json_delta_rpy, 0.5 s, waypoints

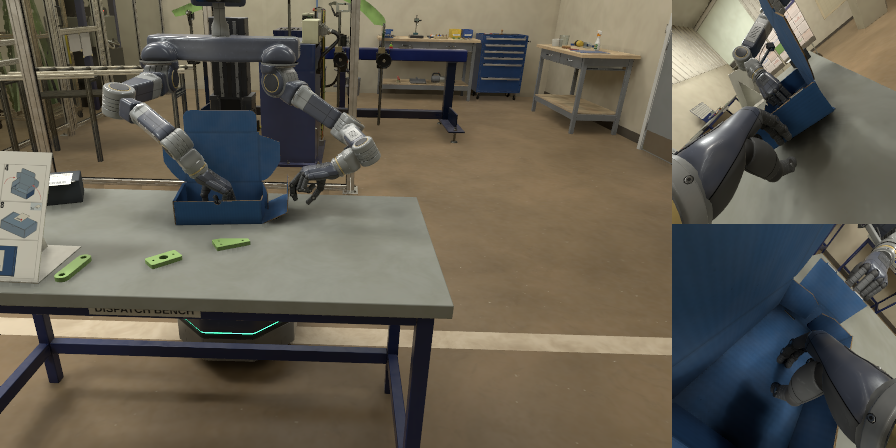R 506 63 19, -4 -11 -99, -28 96 -9, 31, tips 15 24 125, 24 69 125, 6 69 124, -10 40 66, -21 39 59. L 492 319 59, 4 -39 -92, -10 92 -39, 26, tips 15 -26 124, 24 -68 126, 6 -67 126, -10 -40 66, -21 -39 60. Base. Camera 1939 433 601, -92 -1 -40, -2 100 2

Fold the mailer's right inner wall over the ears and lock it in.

{"right": {"position": {"x": -0.9, "y": -4.4, "z": -16.3}, "rotation": {"roll": -1.9, "pitch": 0.3, "yaw": 0.2}, "grip": 0.44, "thumb": {"thumb_x": -0.1, "thumb_y": -0.4, "thumb_z": -0.8}, "index": {"index_x": 0.9, "index_y": 4.0, "index_z": 1.0}, "middle": {"middle_x": 0.0, "middle_y": 20.1, "middle_z": 5.9}, "ring": {"ring_x": -0.1, "ring_y": 0.2, "ring_z": 0.4}, "little": {"little_x": 0.2, "little_y": 0.0, "little_z": 0.0}}, "left": {"position": {"x": 6.8, "y": -48.9, "z": 19.1}, "thumb": {"thumb_x": 0.3, "thumb_y": 0.2, "thumb_z": -0.1}, "index": {"index_x": 0.0, "index_y": 0.9, "index_z": -0.7}, "middle": {"middle_x": 0.7, "middle_y": 0.1, "middle_z": -0.7}, "ring": {"ring_x": 0.0, "ring_y": 0.0, "ring_z": -0.3}, "little": {"little_x": 0.6, "little_y": 0.0, "little_z": -0.8}}, "base": {"forward": 0.0, "left": -0.1, "turn_left": 0.0}}
